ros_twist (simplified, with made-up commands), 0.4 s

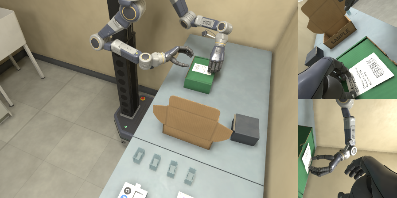R 362 -144 1087, 94 12 -32, 3 90 44, 46, tips 15 17 124, 21 77 125, 4 78 125, -12 78 121, -28 80 109. L 481 -14 972, 0 0 -100, -6 100 0, 34, tips 15 -22 125, 22 -71 126, 4 -71 125, -13 -70 121, -27 -72 109. Base. Camera 526 -1057 1783, -27 61 -74, 92 40 0

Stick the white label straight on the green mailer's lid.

right_twist: {linear: {x: -0.001, y: 0.000, z: 0.002}, angular: {x: 0.00, y: 0.00, z: 0.00}}
right_gripper: {position: 0.045}
right_thumb: {thumb_x: 0.000, thumb_y: 0.000, thumb_z: 0.000}
right_index: {index_x: 0.000, index_y: 0.000, index_z: 0.000}
right_middle: {middle_x: 0.000, middle_y: 0.000, middle_z: 0.000}
right_ring: {ring_x: 0.000, ring_y: 0.000, ring_z: 0.000}
right_little: {little_x: 0.000, little_y: 0.000, little_z: 0.000}
left_twist: {linear: {x: 0.003, y: 0.000, z: 0.013}, angular: {x: 0.00, y: 0.00, z: 0.00}}
left_gripper: {position: 0.036}
left_thumb: {thumb_x: -0.001, thumb_y: -0.004, thumb_z: -0.001}
left_index: {index_x: -0.001, index_y: 0.004, index_z: -0.003}
left_middle: {middle_x: 0.000, middle_y: 0.003, middle_z: 0.001}
left_ring: {ring_x: 0.000, ring_y: 0.000, ring_z: 0.000}
left_little: {little_x: 0.000, little_y: 0.000, little_z: 0.000}
cmd_vel: {linear: {x: 0.000, y: 0.000}, angular: {z: 0.000}}
